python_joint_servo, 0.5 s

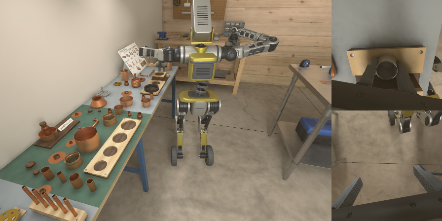R joints -4 100 31 135 -63 102 -129, 262 -308 277, 0 0 -100, 0 100 0, 110. L joints 82 49 -100 82 -93 74 3, 498 296 37, 0 0 -100, -51 -86 0, 39. Torso joints 366. Base. Camera -1192 244 720, 82 1 -57, 0 -100 -2
right.servo_j([-0.066, 1.742, 0.548, 2.356, -1.102, 1.774, -2.253])
right.gripper.move(0.110)
left.servo_j([1.432, 0.855, -1.740, 1.433, -1.626, 1.287, 0.059])
left.gripper.move(0.039)
torso.move(0.366)
base.move(0.000, 0.000, 0.000)

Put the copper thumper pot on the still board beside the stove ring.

right.servo_j([-0.065, 1.740, 0.548, 2.357, -1.102, 1.776, -2.252])
left.servo_j([1.464, 0.871, -1.727, 1.457, -1.614, 1.327, 0.062])
left.gripper.move(0.050)
